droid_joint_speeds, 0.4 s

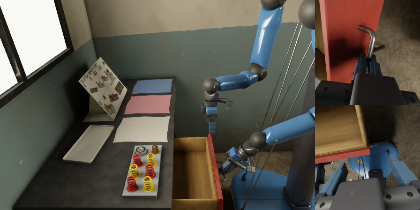R joints -36 4 97 0 -101 36, 390 10 830, 0 0 -100, 0 -100 0, 94. L joints -1 -28 93 -2 -24 -86, 355 212 710, 65 0 -76, -76 -1 -65, 10. Torso joints 725. Base. Camera 510 1079 1545, 12 -87 -48, -99 -8 -9

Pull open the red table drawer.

[0.00, 0.00, 0.00, 0.00, 0.00, 0.00, 0.00, 0.00, -0.05, 0.01, -0.01, 0.04, 0.01, 1.00, 0.000, 0.000, 0.000, 0.000]
